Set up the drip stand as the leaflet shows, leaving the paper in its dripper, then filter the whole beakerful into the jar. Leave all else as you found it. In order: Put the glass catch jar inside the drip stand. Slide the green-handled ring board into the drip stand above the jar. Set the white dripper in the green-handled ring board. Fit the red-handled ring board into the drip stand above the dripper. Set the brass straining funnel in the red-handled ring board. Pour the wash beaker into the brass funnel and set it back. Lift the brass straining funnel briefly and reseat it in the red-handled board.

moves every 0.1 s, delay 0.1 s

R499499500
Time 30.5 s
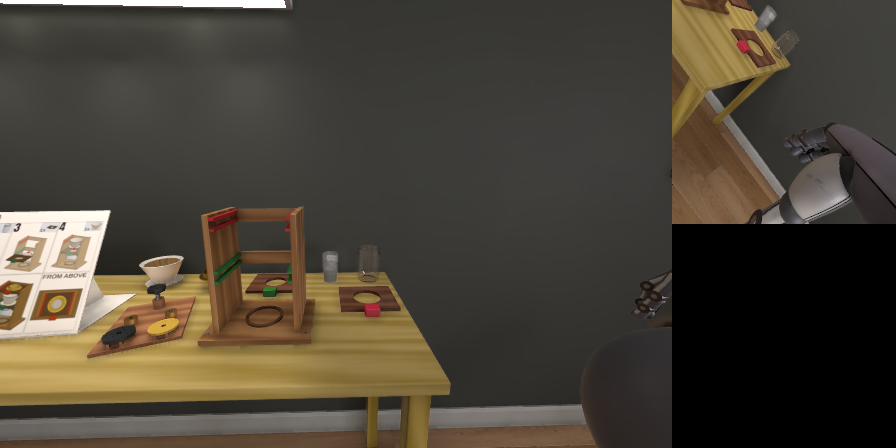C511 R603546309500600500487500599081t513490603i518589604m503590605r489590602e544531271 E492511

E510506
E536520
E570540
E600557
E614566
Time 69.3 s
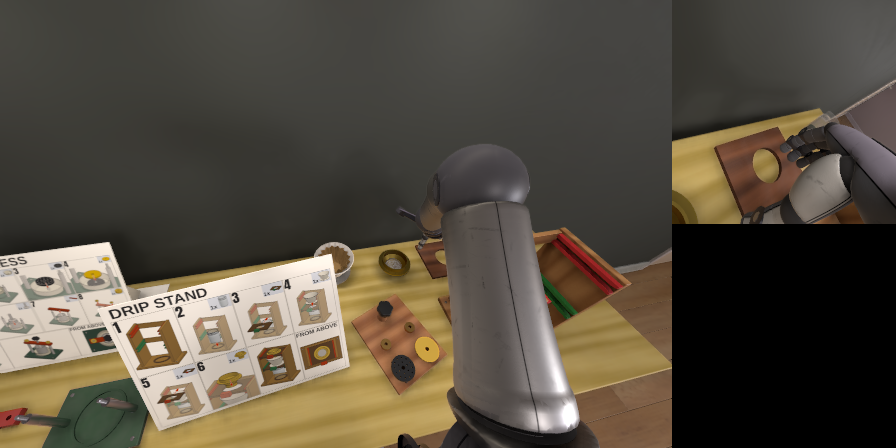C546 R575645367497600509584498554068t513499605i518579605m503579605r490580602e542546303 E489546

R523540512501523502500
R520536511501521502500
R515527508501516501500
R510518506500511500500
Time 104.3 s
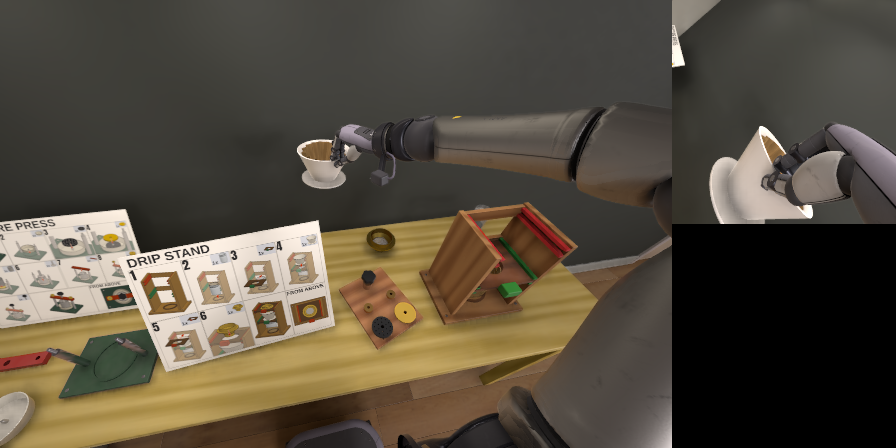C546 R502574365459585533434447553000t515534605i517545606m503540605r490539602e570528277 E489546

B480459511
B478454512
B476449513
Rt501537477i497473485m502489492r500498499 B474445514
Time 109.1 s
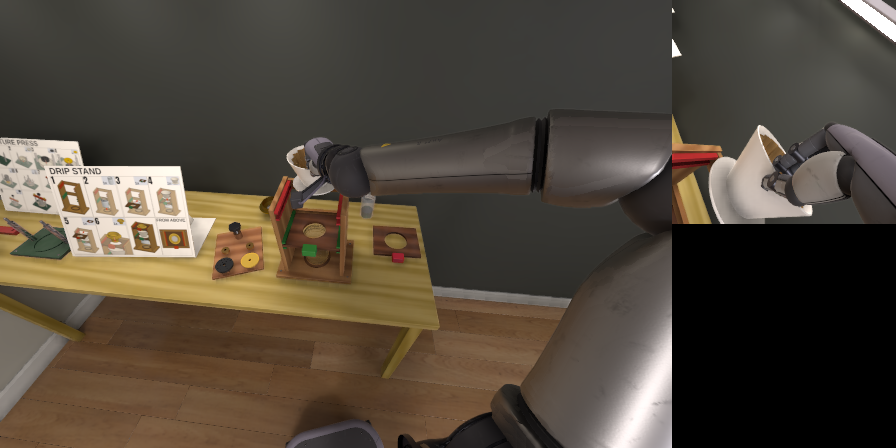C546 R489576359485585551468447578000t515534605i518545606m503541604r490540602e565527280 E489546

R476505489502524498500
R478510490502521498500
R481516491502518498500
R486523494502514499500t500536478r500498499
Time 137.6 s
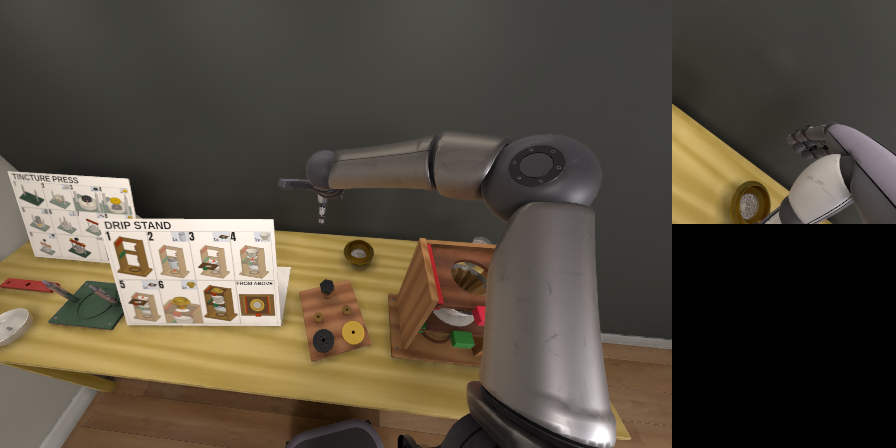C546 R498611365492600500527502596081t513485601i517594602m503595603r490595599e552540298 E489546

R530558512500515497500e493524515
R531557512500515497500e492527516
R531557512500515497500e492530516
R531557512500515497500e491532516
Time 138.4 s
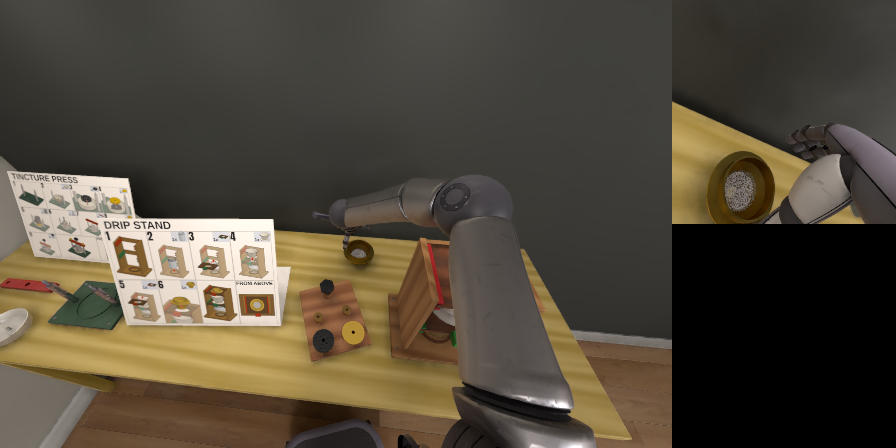C546 R518647373498600500557501582081t513485601i517594602m503595603r490595599e547558307 E489546

R512522504
R506512501500503499500
hold
hold
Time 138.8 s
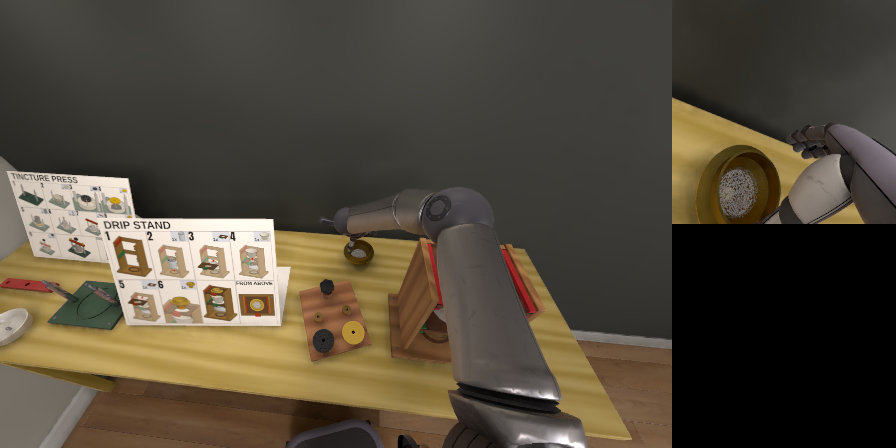C546 R522655375500600500562500578081t513485601i517594602m503595603r490595599e545564309 E489546

hold
hold
R500502499
R500506500
R500514500
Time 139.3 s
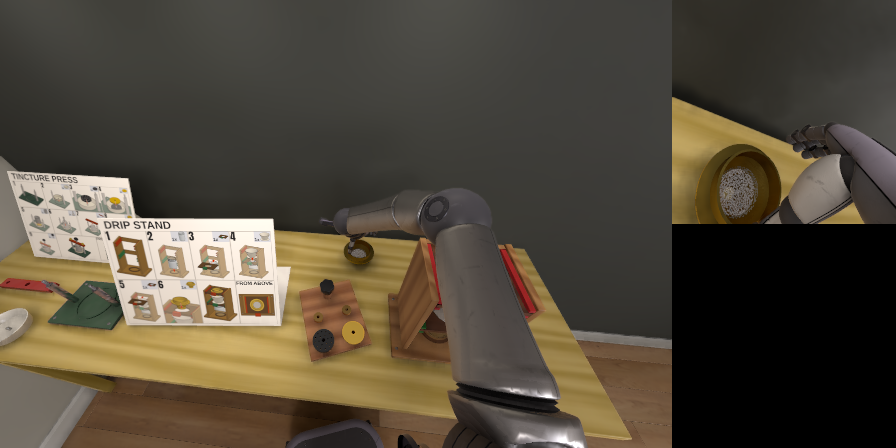C546 R522655375500600500562500578081t513485601i517594602m503595603r490595599e545565309 E489546

R499519500
R499521499
R499520499
R500515499
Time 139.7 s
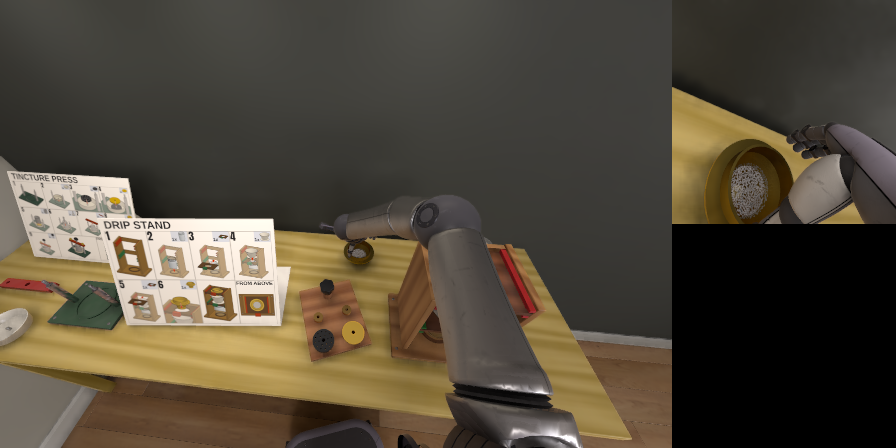C546 R522661375500600500562500578081t513485601i517594602m503595603r490595599e543568310 E489546

R500509499
R499505499
R499501499
hold
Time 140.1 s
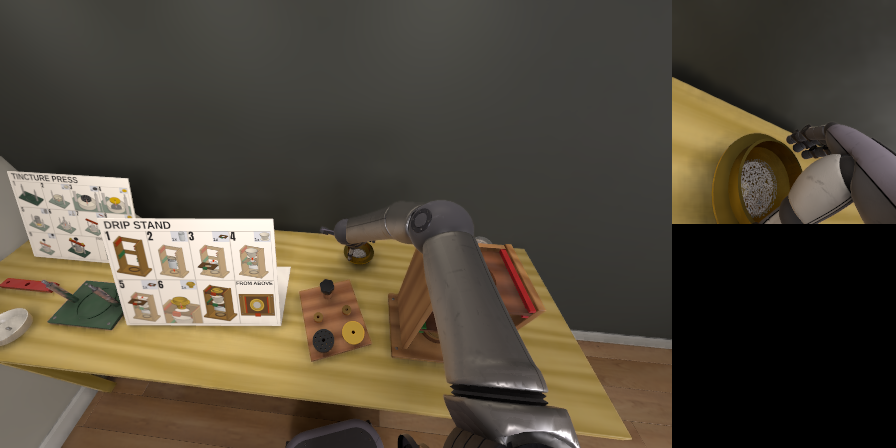C546 R522665375500600500562500578081t513485601i517594602m503595603r490595599e542571311 E489546

hold
Rt500503502i500496502m500496502r500496502
Rt500504503i500495503m500495503r500495503
Rt500505502m500495502
Rt500506502i500496502m500495501r500495501
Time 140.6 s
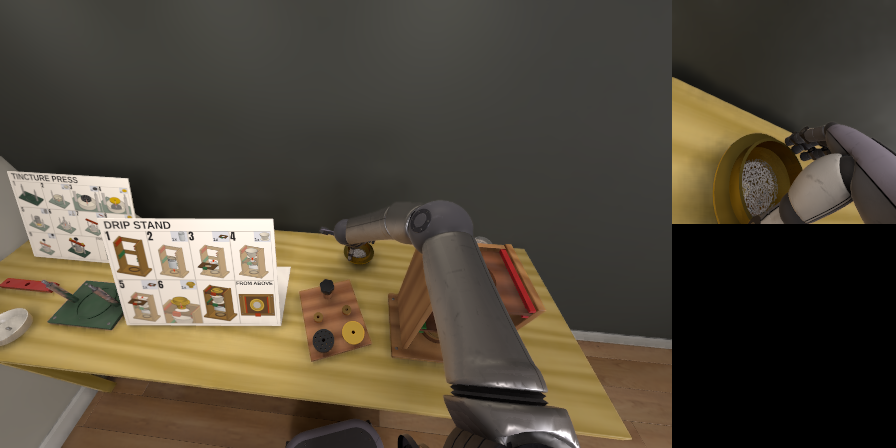C546 R522665375500600500562500578081t513487602i517591603m503591605r490591602e542571311 E489546

Rt500506502i500495502m500495501r500494500
Rt500502501m500494500
Rt500498499i500495500m500495500r500495500
Ri500501500m500496500r500495500
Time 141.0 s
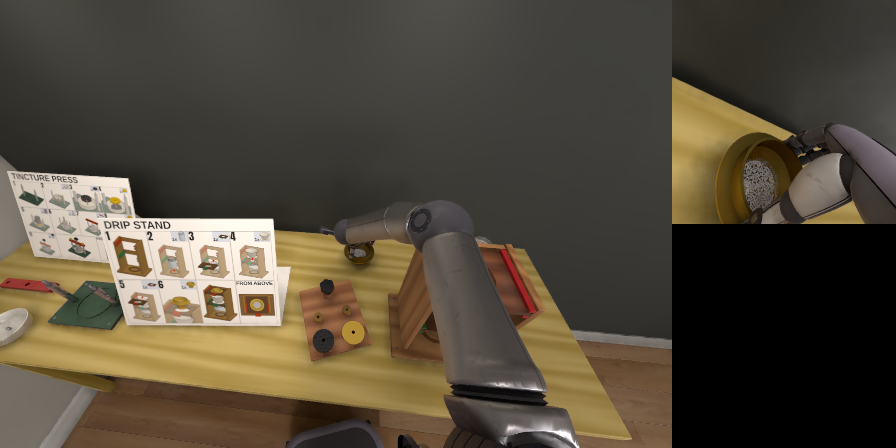C546 R522665375500600500562500578081t513491604i517586605m503585605r490585602e542571311 E489546

Rm500495500r500495500
Rm500495500r500495500
Rt500509503i500495501m500499500r500498500
Rt500525505i500486503m500495500
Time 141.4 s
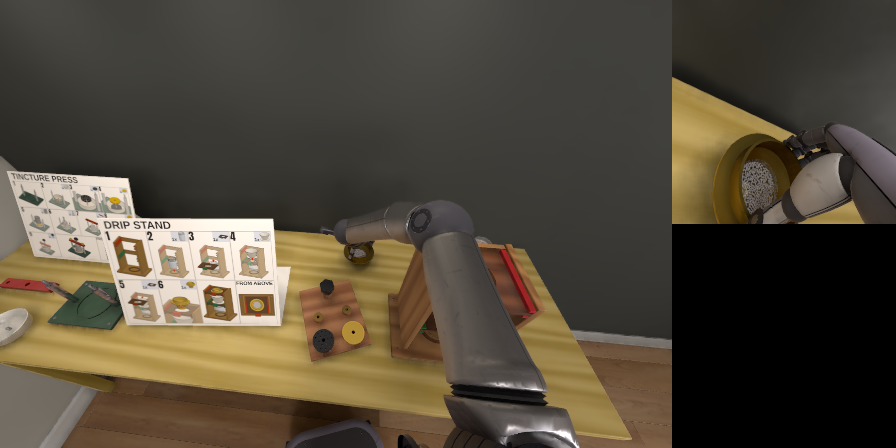C546 R522665375500600500562500578081t513488602i517587605m503581605r490580602e542571311 E489546

Rt501540503i500479503m500491500
Rt501544500i499477502m500487499
Rt502543500i499476502
Ri499476501m501486499r500499500
R499498499
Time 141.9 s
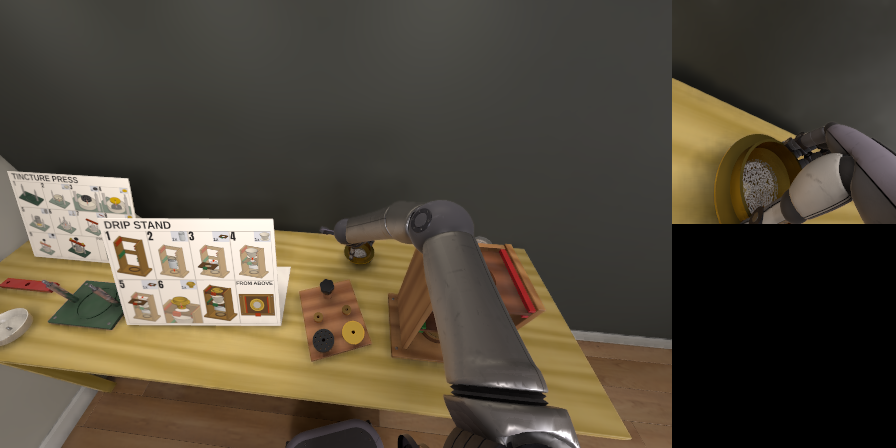C546 R522664376500600500562500578076t512494605i518583606m503581605r490579602e542571311 E489546

R499494499i499477501e505499500
R499487499e506493499
R499478499
R498469497
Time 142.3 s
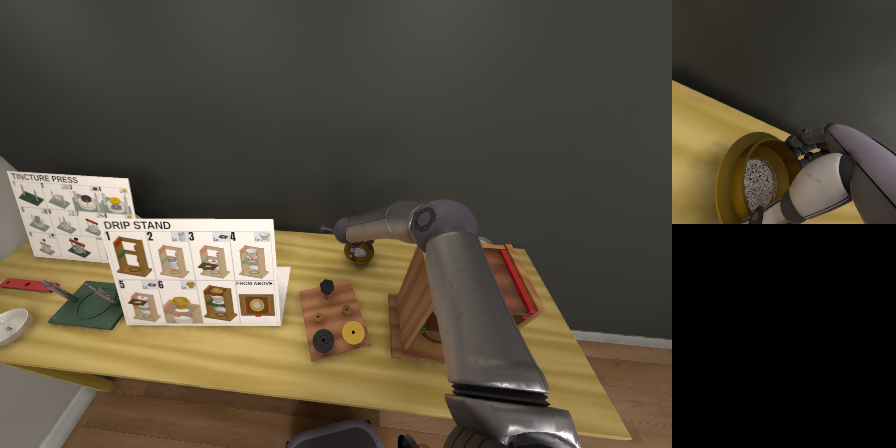C546 R522663375500600500562500578075t513495605i518582606m503582605r490579602e543571310 E489546

R495459496500501500500
R492451494
R489444493e508466490
R487440491e509465488
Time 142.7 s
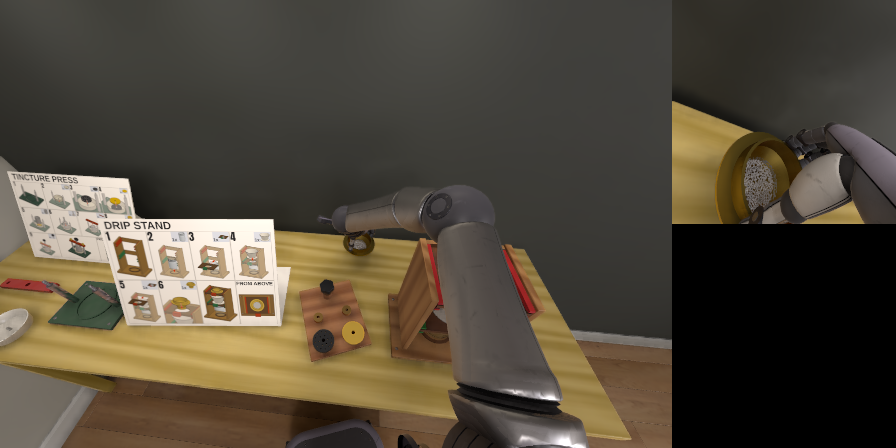C546 R521652375500600500563500578075t513495605i518582606m503582605r490579602e545563309 E489546

R486437490e508465486
R486436489e506465485
R485436488e504467484
R484436487e503469484
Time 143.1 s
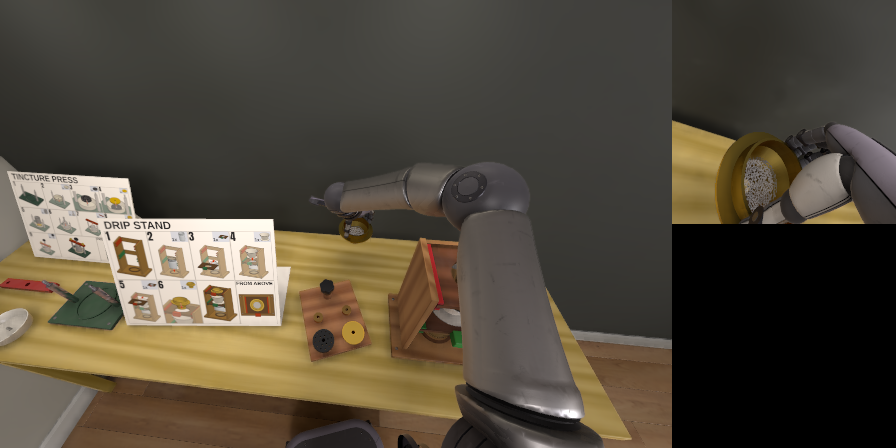C546 R516631372500600500563500578075t513495605i518582606m503582605r490579602e547552305 E489546

R484436487t503540499i498478501m501485499e502471484
R484436487e501473483
R485438487r500493500e499475483
R485440486e498477484
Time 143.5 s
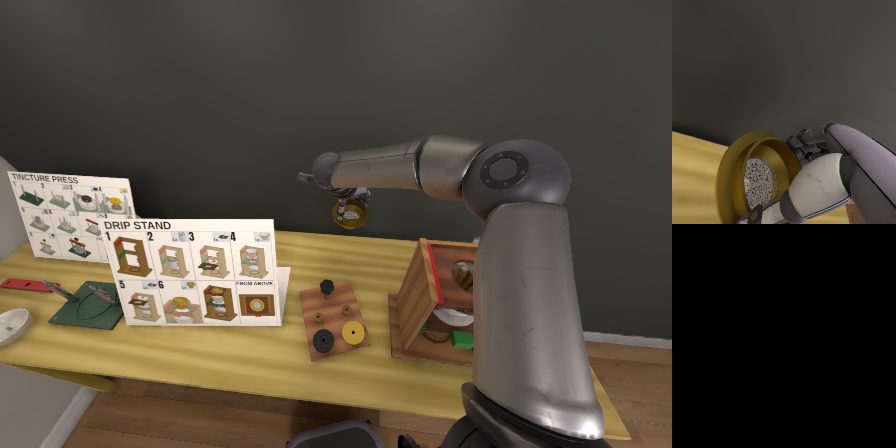C546 R511610368500600500563500578074t515495605i518583606m503582605r490578602e548542300 E489546

R486447487t500539499i498477501m501484499r500496500e497481486
R488455489r501501500
R491467492
R494477494t498539499r501499500
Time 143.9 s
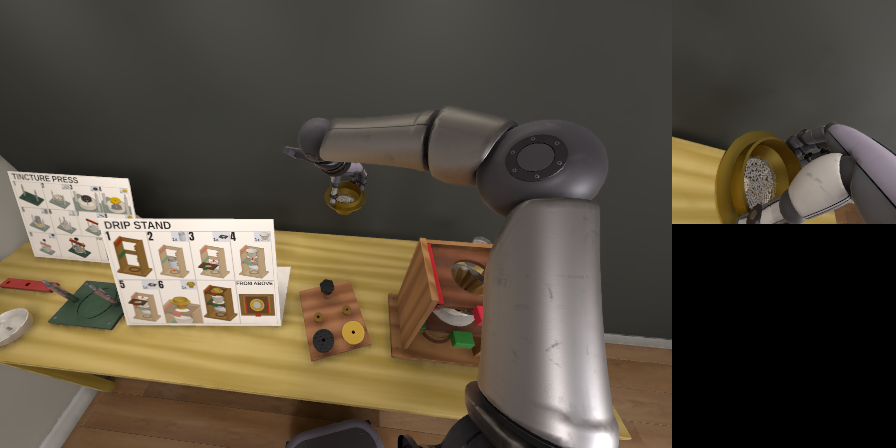C546 R507594365500600500563500578074t515495605i517583606m503582605r489578602e547535295 E489546

R496487496m501484500r500495501
hold
hold
hold
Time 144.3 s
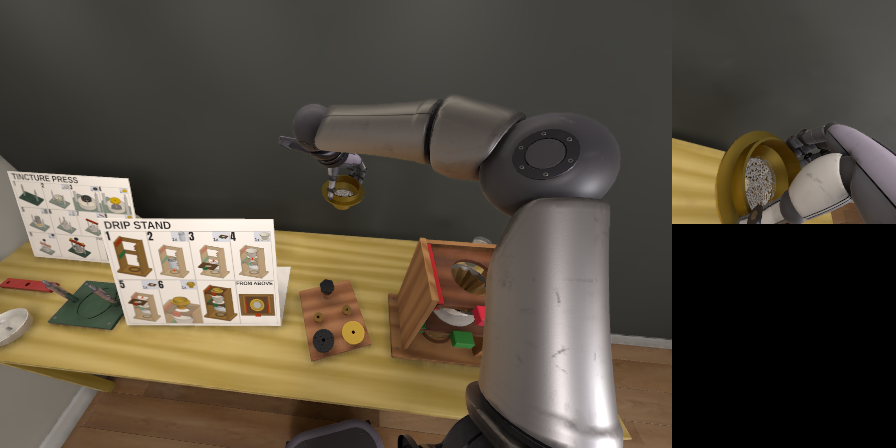C546 R506590363500600500563500578074t514495605i517583606m503582605r489577603e547533293 E489546

Rt498538499r501495500 B500499499
B498492491
R500499499 B495478475
B491462458
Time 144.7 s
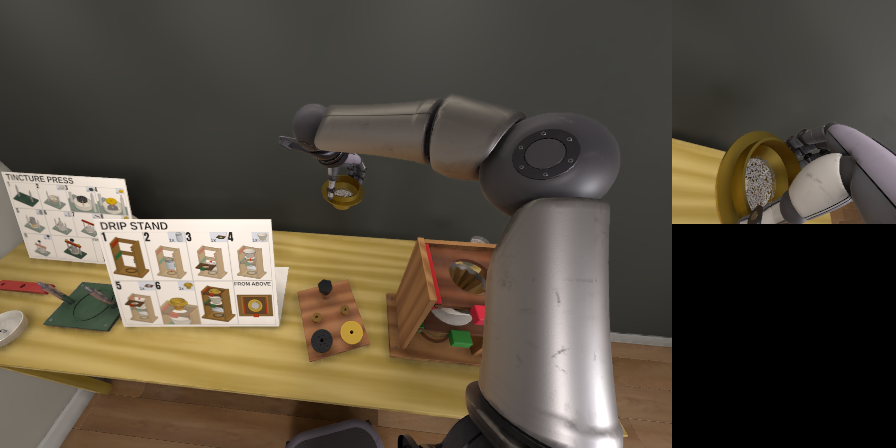C546 R507590363500600500563500578074t514495605i517582606m503582606r489577603e548533293 E489546

Rt497538499m502484499 B488450445
B486444438
B486443437
B487449442
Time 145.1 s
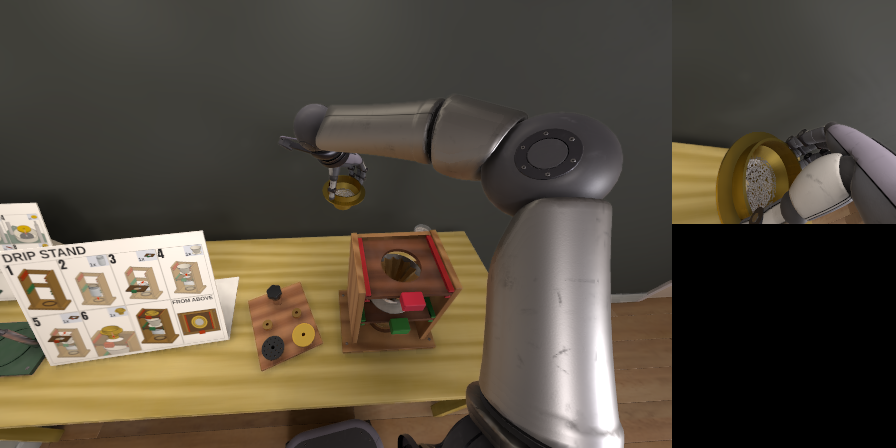C546 R507590363500600500563500578074t512495605i517582606m503581606r489577603e547533293 E489546

B490459453
B493474469
B497489487
hold
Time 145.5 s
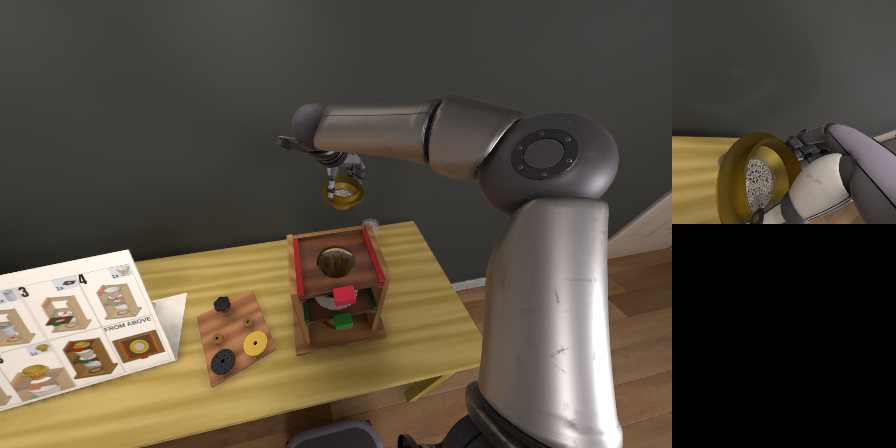C546 R505590363499600500563501578074t511495605i518582606m503582606r489577603e543533294 E489546

Rt500538500
hold
hold
hold
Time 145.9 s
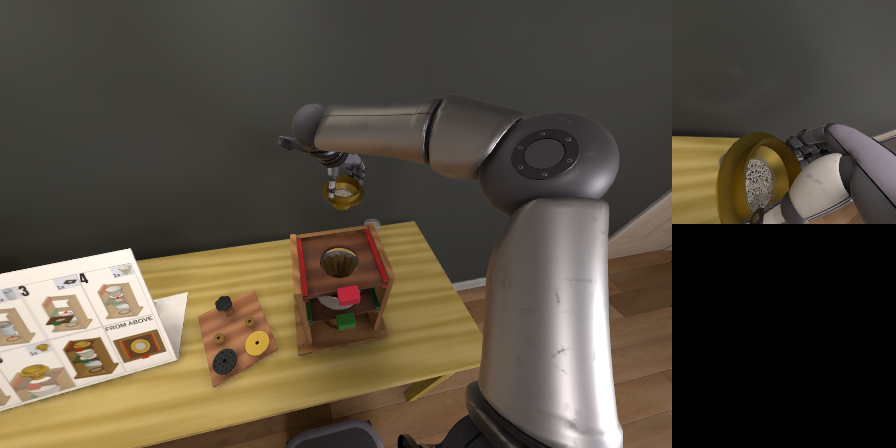C546 R507590363500600500563500578074t512495605i518582606m503582606r489577603e547533293 E489546

hold
Rt501538500m501484499
hold
hold
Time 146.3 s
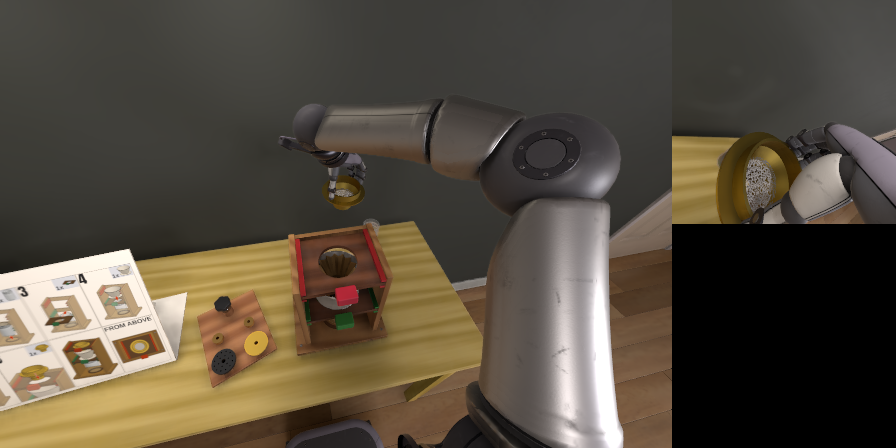C546 R507590364500600500563500578074t512495605i518582606m503581606r489577603e547533293 E489546

hold
R499498495
R498496490500499500500
R497493480500498499500
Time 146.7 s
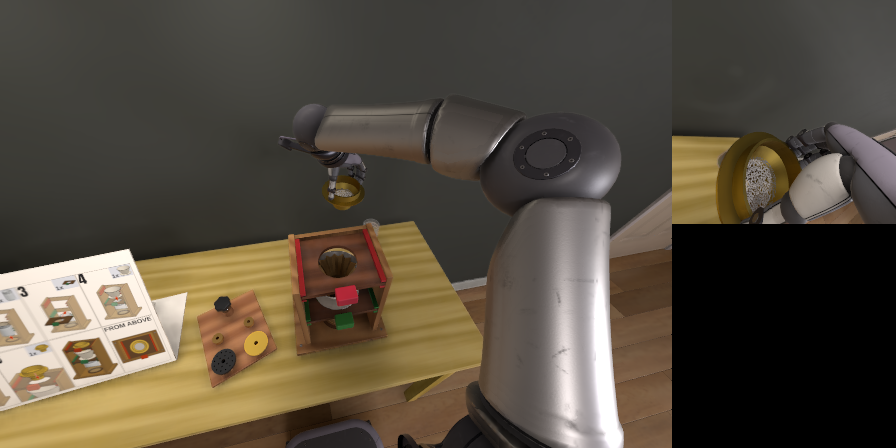C546 R506590363500600500563500578074t512495605i518582606m503581606r489577603e546533293 E489546

R496490470499497499500t502537500
R495489458499496498500
R493489449499495498500e515483479
R493490442498493498500e517484477
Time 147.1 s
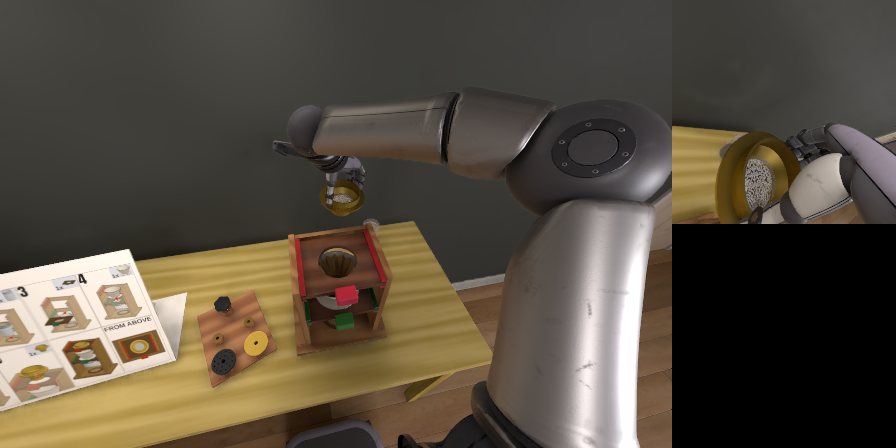C546 R505587354501600499560500580074t514495605i518582606m503581606r490577603e549529289 E489546

R493493439498492497500e516485477
R494498442498492497500e514487478
R494503447498493497500e510489482
R496510457498494498500e507493488
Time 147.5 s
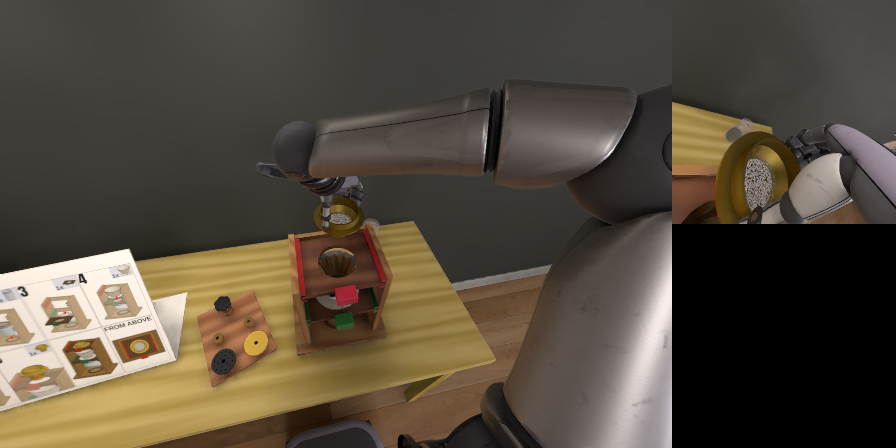C546 R503585335504600498553499585074t514494605i518582606m503581606r490577603e554524282 E489546

R496515467498496498500e503497494
R498520479499497499500t499537500i498477501r501497500
R498521489
R499518495
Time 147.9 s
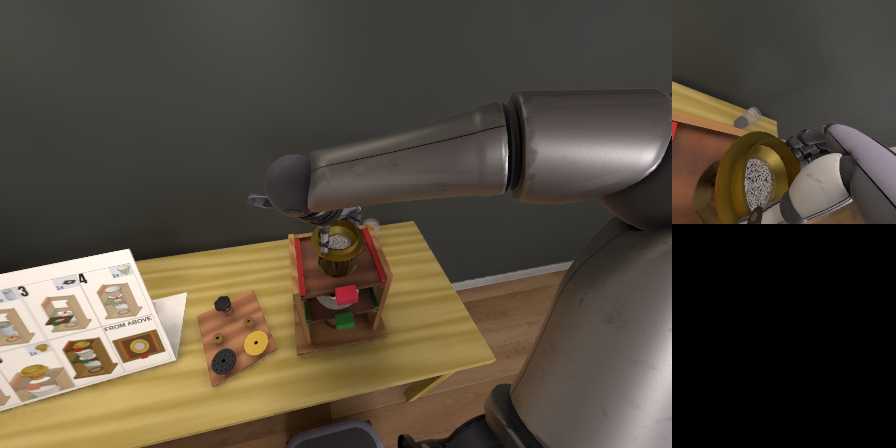C546 R503590325506600497549500587074t514494605i517582606m503581606r490577603e556522279 E489546

R499512498499500500500
R499507499
hold
hold
